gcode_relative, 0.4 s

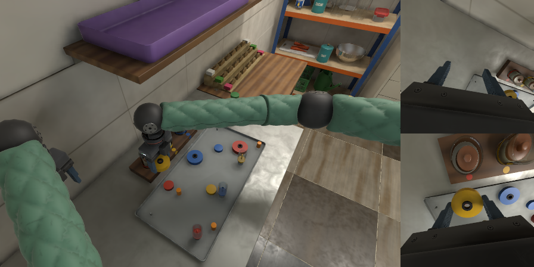R 959 -60 112, 0 0 -100, 5 -100 0, 66. L 1060 199 205, 1 0 -100, 18 -98 0, 75. Base. Camera 599 232 725, 37 -57 -73, -84 -54 -1

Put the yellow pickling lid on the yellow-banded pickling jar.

T1 G91 G1 X52.0 Y-72.8 Z16.9 A-0.1 B-0.1 C-1.6 S61.0
